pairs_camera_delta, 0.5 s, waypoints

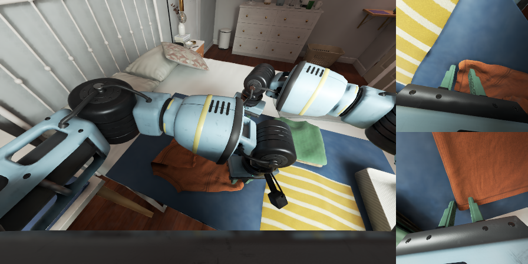R 184 -53 576, 0 50 87, -88 -41 24, 30. L 132 150 416, -4 61 79, -100 0 -5, 31. Base. Head 0 52. Camera 1233, 0 -62 -78

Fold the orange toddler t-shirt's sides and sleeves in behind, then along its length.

R: position x=-1 y=+1 z=+3 rotation rx=+0.0 ry=+0.1 rz=-0.1 grip=-3 | L: position x=-3 y=+2 z=+2 grip=-6 | base forward=+0 left=+0 turn_left=+0.0
